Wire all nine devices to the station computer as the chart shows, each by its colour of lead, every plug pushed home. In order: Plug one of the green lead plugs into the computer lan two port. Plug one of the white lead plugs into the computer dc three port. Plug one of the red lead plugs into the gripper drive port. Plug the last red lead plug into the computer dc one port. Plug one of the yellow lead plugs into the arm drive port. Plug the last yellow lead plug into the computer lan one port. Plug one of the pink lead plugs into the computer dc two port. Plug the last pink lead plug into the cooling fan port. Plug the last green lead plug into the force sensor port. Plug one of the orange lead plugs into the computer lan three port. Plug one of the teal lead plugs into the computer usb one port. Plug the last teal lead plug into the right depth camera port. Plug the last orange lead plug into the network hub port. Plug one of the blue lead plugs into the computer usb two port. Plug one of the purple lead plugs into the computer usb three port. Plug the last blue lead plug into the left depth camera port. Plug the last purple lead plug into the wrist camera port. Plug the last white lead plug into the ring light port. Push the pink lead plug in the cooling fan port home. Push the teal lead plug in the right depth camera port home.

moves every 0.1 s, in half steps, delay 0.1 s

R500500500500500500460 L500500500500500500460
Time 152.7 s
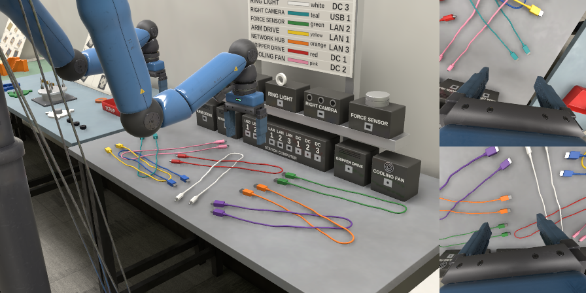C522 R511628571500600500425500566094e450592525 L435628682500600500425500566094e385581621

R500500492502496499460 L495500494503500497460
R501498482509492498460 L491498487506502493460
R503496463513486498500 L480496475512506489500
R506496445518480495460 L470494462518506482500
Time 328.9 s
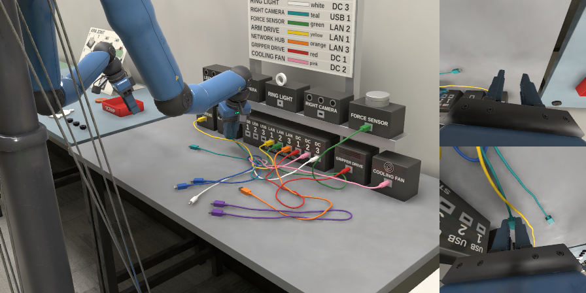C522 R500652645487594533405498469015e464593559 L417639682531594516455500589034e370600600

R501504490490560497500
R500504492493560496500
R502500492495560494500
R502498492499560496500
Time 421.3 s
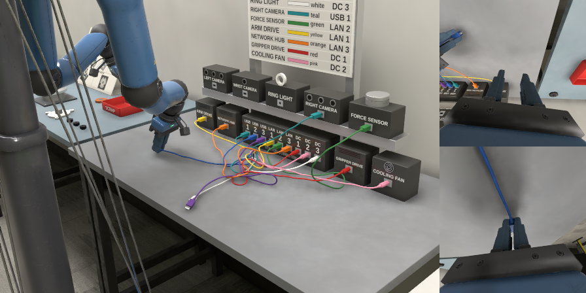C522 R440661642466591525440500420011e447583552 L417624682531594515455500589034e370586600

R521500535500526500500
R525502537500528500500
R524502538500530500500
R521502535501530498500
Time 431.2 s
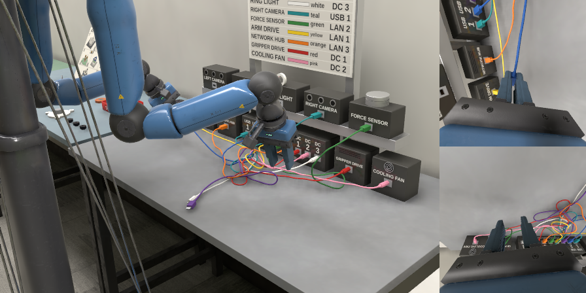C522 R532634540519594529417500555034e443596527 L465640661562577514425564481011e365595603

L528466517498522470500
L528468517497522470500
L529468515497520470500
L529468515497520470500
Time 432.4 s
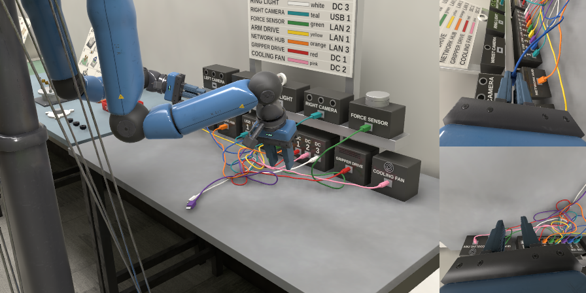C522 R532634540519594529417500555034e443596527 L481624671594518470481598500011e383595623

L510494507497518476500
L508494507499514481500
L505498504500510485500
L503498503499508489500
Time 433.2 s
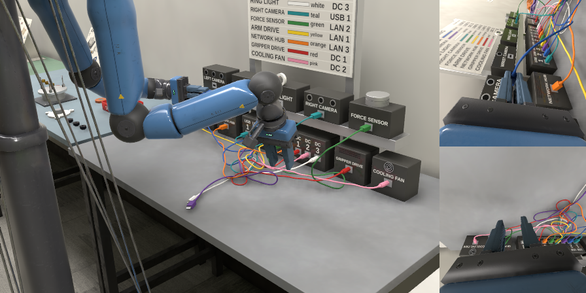C522 R532634540519594528417500555034e443596527 L483623672590500457500600499011e391591636

L497496511
L493492523
L491492529
L491492529
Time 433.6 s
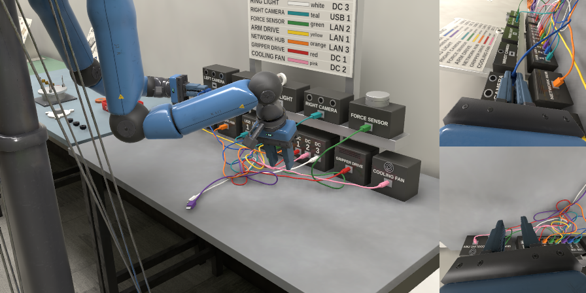C522 R532634540519594529417500555034e443596527 L482621677591500457500600499011e391590639

L500492527
L509496519
L507498511
hold
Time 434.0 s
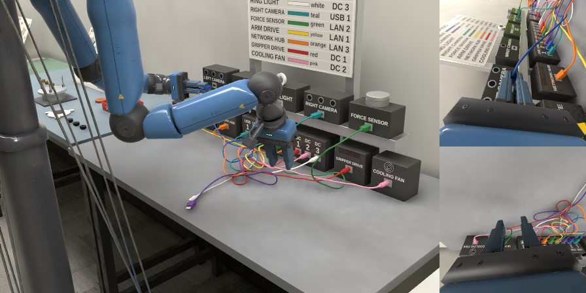C522 R532634540519594528417500555034e443596527 L483620681590500457500600499011e393588643

hold
hold
L505498504
L510498507502500499500
L516498511
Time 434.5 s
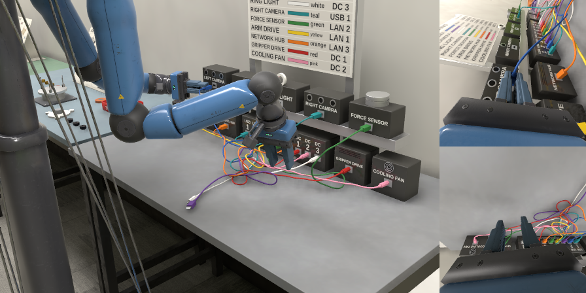C522 R532634540519594529417500555034e443596527 L484620682591500457500600500011e394587644

L517500513
L516500515
L520500518
L518500516
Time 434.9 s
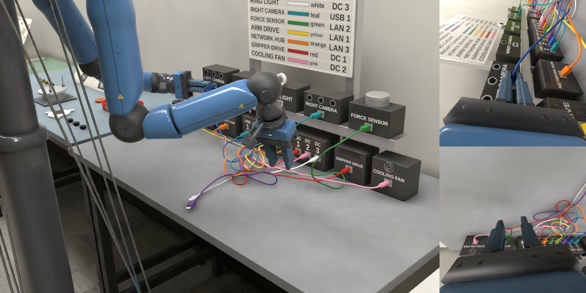C522 R531634540519594529417500555034e443596527 L486620684590499457501600500011e398584649

L512500510
L503500505
L496500499
L495500496
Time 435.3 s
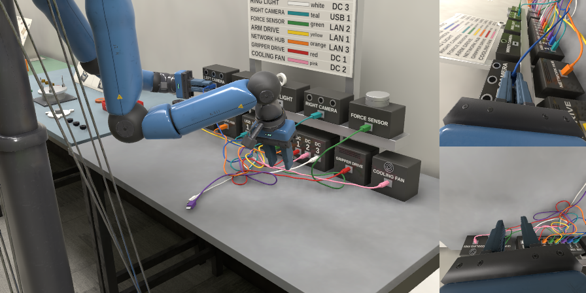C522 R532634540519594529417500556034e443596527 L487620684590500457501600501011e397585647

hold
hold
hold
L497500497499500502523
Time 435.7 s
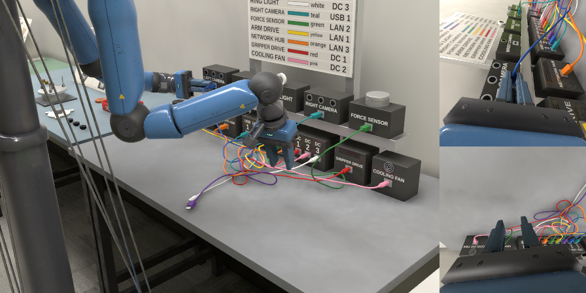C522 R532634540519594528417500556034e443596527 L487620684591500458501600500011e396586647

hold
L495500496500502500500
hold
L496500499
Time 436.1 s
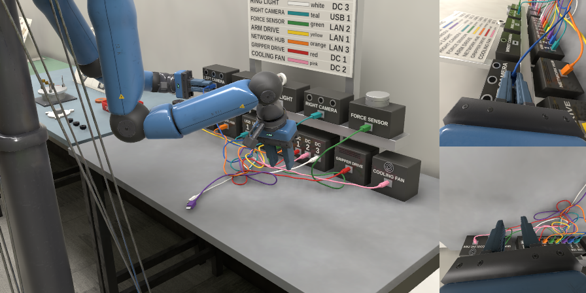C522 R532634540519594528417500555034e443596527 L486620683591500457500600500023e396586646

hold
L489500501
L468500503
L447498490509502498500
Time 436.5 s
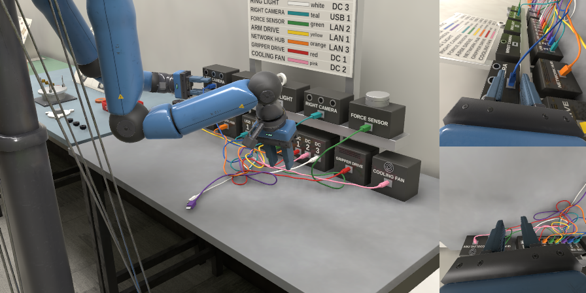C522 R532634540519594529417500555034e443596527 L484620684590500457500600500034e394587645

L430492469522508496500
L439488438537516494500
L467486407552522493500
L492484389559528491500
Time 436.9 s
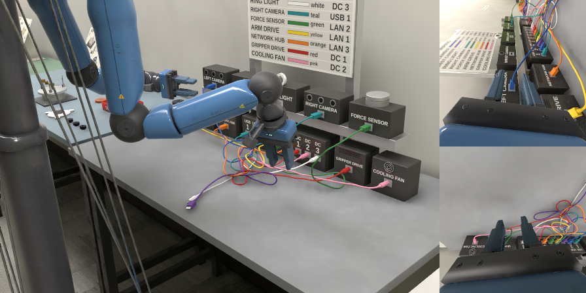C522 R532634540519594528417500555034e443596527 L471619674587508451504597522034e385593631

L501484385562530489500
L500484389560532487500
L496484394558536486500
L494488396557538486500
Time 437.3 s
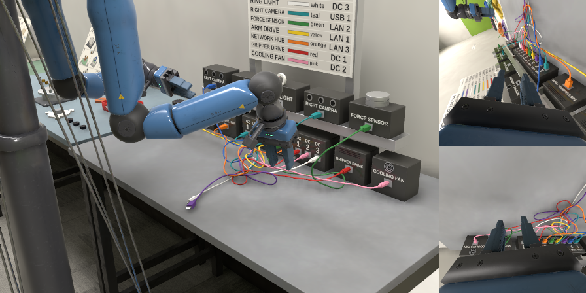C522 R532634540519594529417500555034e443596527 L471615649575527440521576561034e380596618

L492494395555540485500
L488502394550544486500
L484512393548548487500
L479520396545550488500
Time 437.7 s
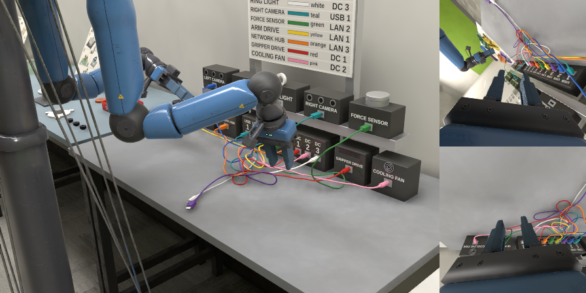C522 R532634540519594528417500555034e443596527 L468615625559546434551543575034e374596610

L474528398541554487500
L471534402539556489500
L467540407536558490500
L465546414534560491500
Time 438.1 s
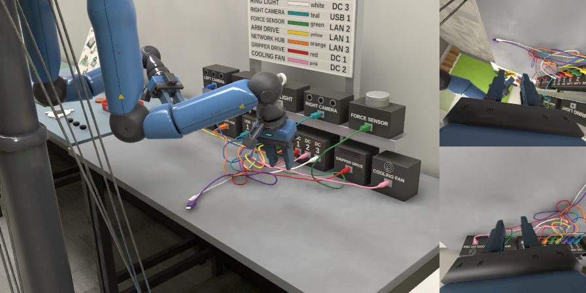C522 R532634540519594528417500555034e443596527 L462622603536564432581514556034e370596608

L465550423531560493500
L467554430529562494500
L467558436529562494500
L469560445528562496500
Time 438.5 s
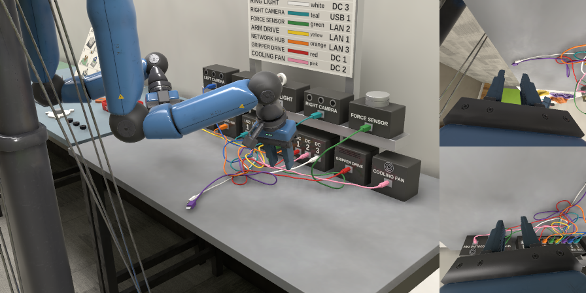C522 R532634540519594528417500555034e443596527 L455633586509579439599500514034e371596610

L473560452526562497500
L480552463521556498500
L487538473517542499500
L492522485511526499500
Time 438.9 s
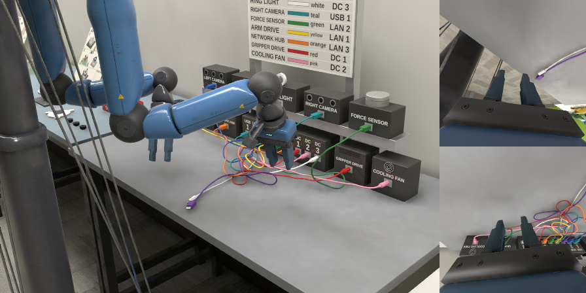C522 R532634540519594528417500555034e443596527 L449646576487589456595499470034e378596610

hold
hold
hold
L500500500500500500500 B500498500
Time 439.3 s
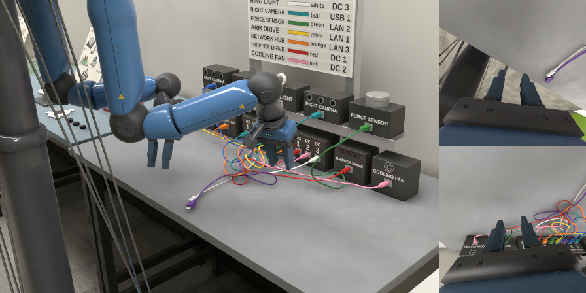C522 R532634540519594529417500555034e443596527 L448648575484590460593500462034e379596610

B500489500
B500478500
B500468500
L507500492 B500461500
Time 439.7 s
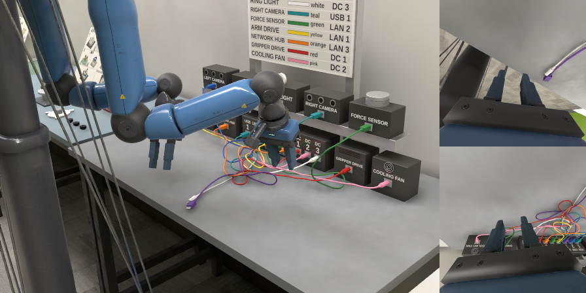C522 R535633536520594528417501555034e448596521 L452648571484590460593499462034e384596603

B500456500
B500455500
B500457500
B500463501
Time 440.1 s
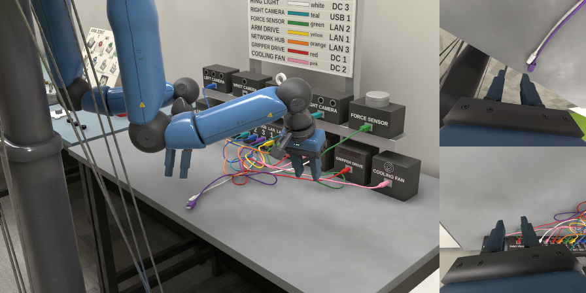C522 R549634519519594529417500556034e461596505 L466648554484591461593500462034e397596588

B499471501
B499481500
B500491500
hold
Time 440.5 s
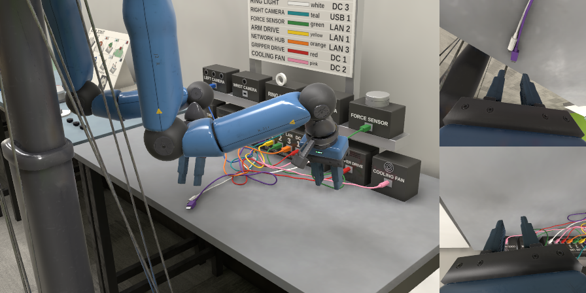C522 R556634510519594529417500555034e467596498 L473648545484591461593500462034e403596580

hold
hold
hold
hold
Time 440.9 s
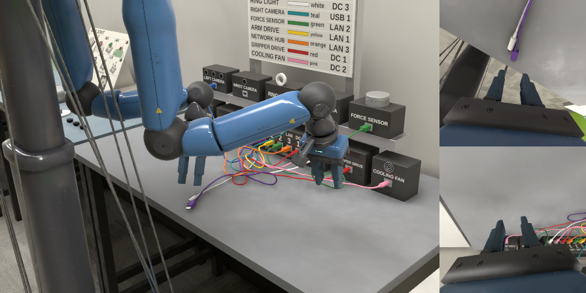C522 R555634512519594528417500555034e467596499 L472648546484590460593500462034e403596581

L501500496500500500486
hold
hold
hold
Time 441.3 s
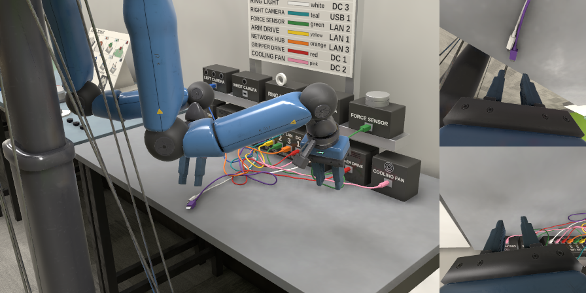C522 R556634511519594529417500555034e467596498 L472648545484590460593500462034e403596581

hold
hold
L501502498
L497514491502498501500
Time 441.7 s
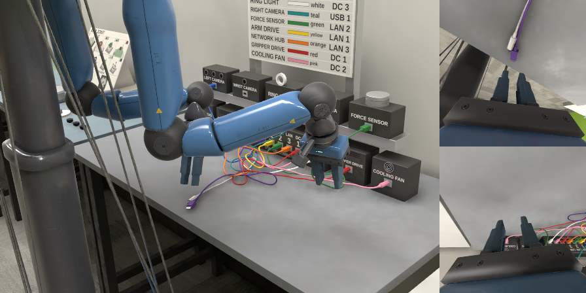C522 R556634511519594529417500555034e467596498 L472648546484590460593500462020e402596581

L491530481
L489546482500498500500
L491556487
L495552494
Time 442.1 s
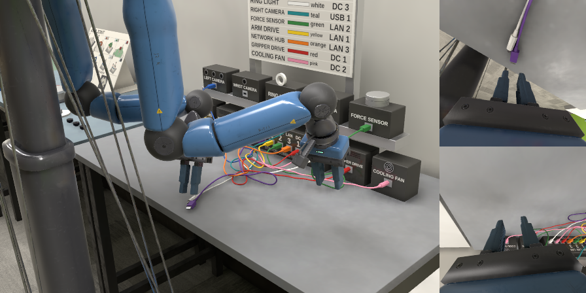C522 R556634511519594529417500555034e467596498 L471656542484591461593500464020e402596581

L500542500
L502524501
hold
L506500500
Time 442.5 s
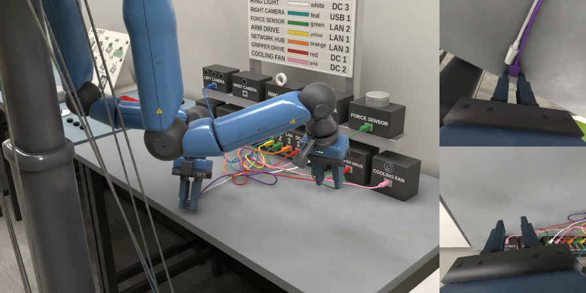C522 R556634511519594529417500555034e467596498 L470664542484591460593500464020e402596580

L511500497
L516498496
L516498496
L509500497
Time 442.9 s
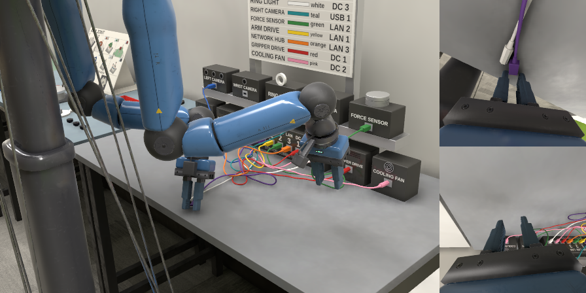C522 R556634511519594529417500555034e467596498 L473663541485591461593500464020e406596580

L504500499
L505498510
L508498521
L509500526
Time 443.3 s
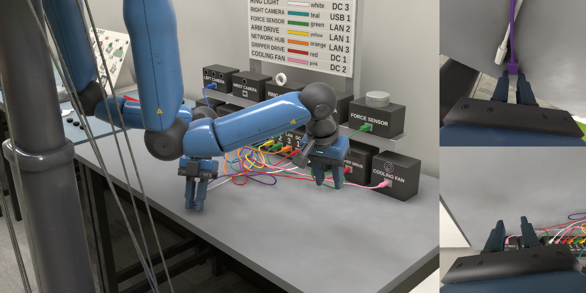C522 R556634511519594529417500555034e467596498 L475663542485591461593500464020e407596580

L510500524
L506500514
hold
hold
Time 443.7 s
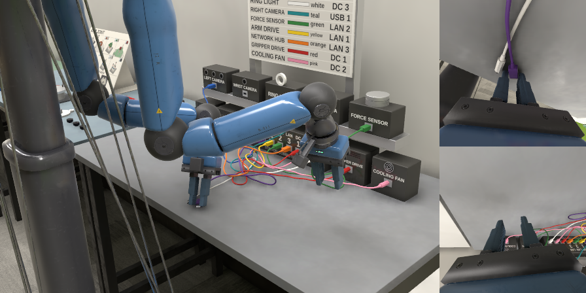C522 R556634511519594529417500555034e467596498 L476663547485591460593500464020e407596580

L500500500500500500506
hold
L500500500
hold
L500500500500498500500
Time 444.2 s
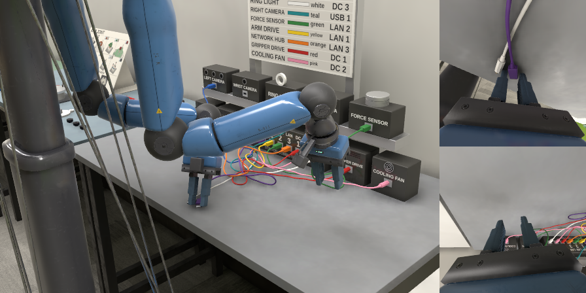C522 R556634511519594529417500555034e467596498 L476663547485591460593500464026e408596580

L502500509500492500500
L503500518501486498500
L504500520502484499500
L504500520502486501500
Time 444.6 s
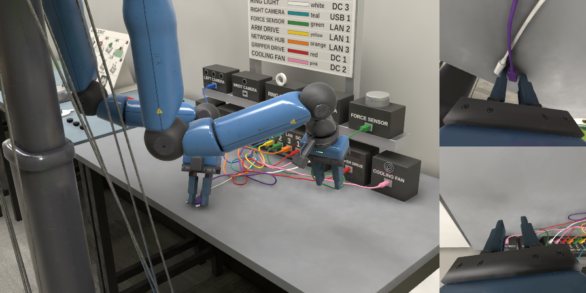C522 R556634511519594529417500555034e467596498 L477664549488591460596500471026e405596581

L502500513500490500500
hold
L500500500
hold
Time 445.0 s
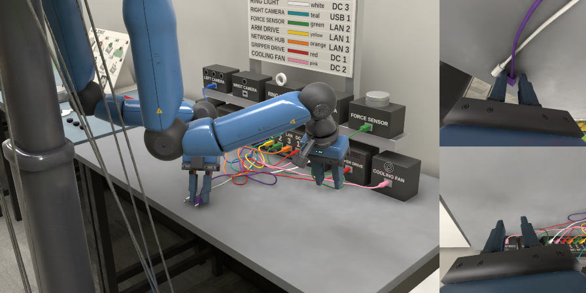C522 R556634511519594529417500555034e467596498 L477664551490591459597500477026e405596581

hold
hold
L505500497
L510500495
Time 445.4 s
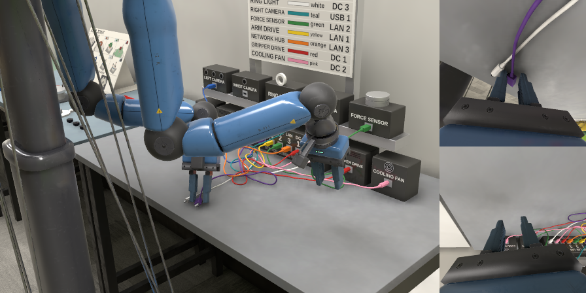C522 R556634511519594529417500555034e467596498 L478664551490591459597500477026e405596581

L508500494
hold
hold
hold
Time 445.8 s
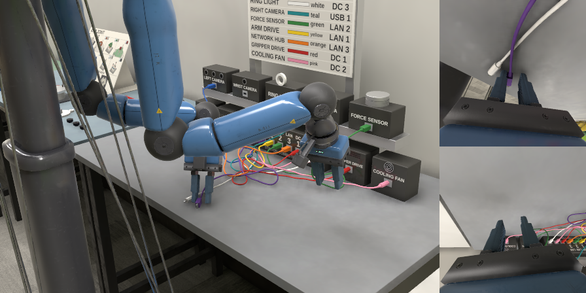C522 R556634511519594529417500555034e467596498 L479664550490591460597500477026e406596581

hold
L500498500489500503500
L500496500480500504500
L500496500475502507500
L499496498471502508500
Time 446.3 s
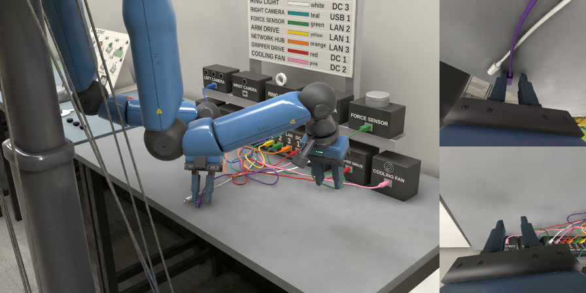C522 R556634511519594529417500555034e467596498 L479663550488586450597500476026e409595581

L499496498471500506500
L498496499477500506500
L498498499489500503500
hold
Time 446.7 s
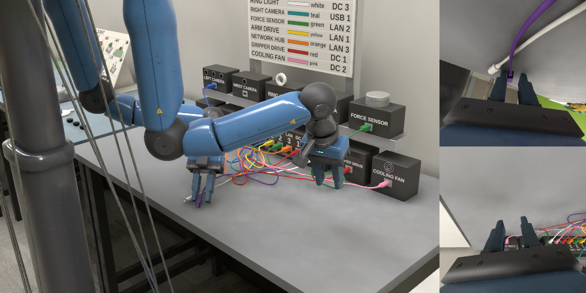C522 R556634511519594529417500555034e467596498 L479663550484574435597500476026e412595582

hold
L500498500500500500474
hold
hold
hold
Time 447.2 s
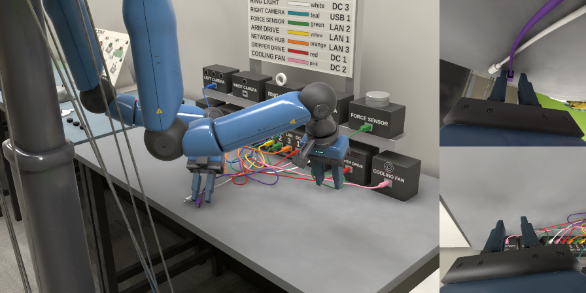C522 R556634511519594529417500555034e467596498 L479662550484574435597500476024e412595582

hold
hold
hold
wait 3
L500490500500498500500
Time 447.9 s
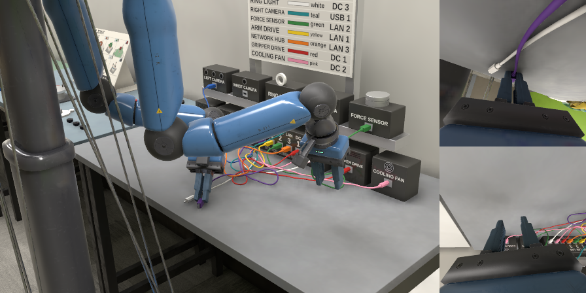C522 R556634511519594529417500555034e467596498 L479662550484574435597500476011e412595582

L499468502500496500500
L500446508500486500500
L500428521500470500500
L502428536500452500500
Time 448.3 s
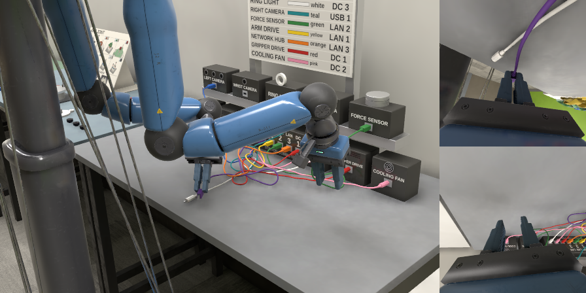C522 R556634511519594529417500555034e467596498 L479651552492575434599500488011e405596582

L507442548499440502500
L511456555498434501500
L513462560500430500500
L514466565503430497500
